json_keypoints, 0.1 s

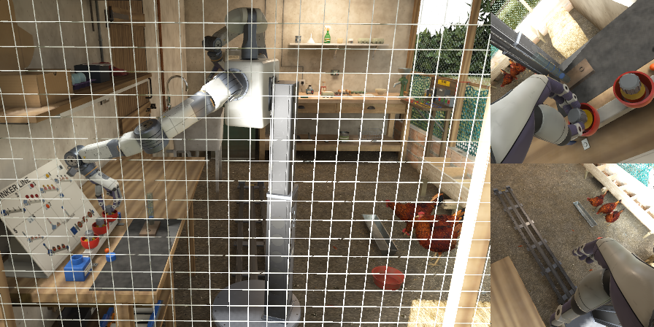R 301 -251 1350, 38 -8 -92, -61 -77 -18, 96, tips 15 -12 123, 21 106 124, 4 106 125, -13 107 122, -28 104 102. L 463 474 950, 0 0 -100, 96 30 0, 20, tips 16 -29 125, 24 -64 125, 6 -63 125, -10 -43 56, -22 -42 51. Base. Camera -456 1618 1571, 29 -91 -31, -95 -31 1
{"right": {"points": [255.6, -240.9, 1460.4, 336.2, -205.8, 1360.3, 265.9, -295.6, 1339.3], "thumb": [15.0, -12.1, 123.1], "index": [21.1, 105.6, 124.2], "middle": [4.0, 106.3, 125.3], "ring": [-12.5, 106.7, 121.6], "little": [-28.1, 104.4, 102.2]}, "left": {"points": [462.7, 473.9, 1069.8, 482.2, 479.8, 949.9, 444.1, 468.0, 949.7], "thumb": [15.7, -29.0, 124.6], "index": [23.7, -64.3, 125.3], "middle": [6.0, -63.4, 125.1], "ring": [-9.8, -42.7, 55.9], "little": [-21.6, -41.5, 51.1]}, "base": [0.0, 0.0, 0.000]}

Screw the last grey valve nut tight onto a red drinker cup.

{"right": {"points": [254.7, -241.5, 1460.4, 335.4, -206.3, 1360.3, 265.0, -296.1, 1339.2]}, "left": {"points": [461.3, 473.8, 1069.9, 481.2, 480.9, 949.9, 442.1, 466.5, 949.8], "thumb": [15.7, -27.3, 124.6], "index": [23.7, -66.3, 125.3], "middle": [6.0, -65.4, 125.1], "ring": [-9.8, -41.7, 56.0], "little": [-21.0, -40.6, 51.8]}}
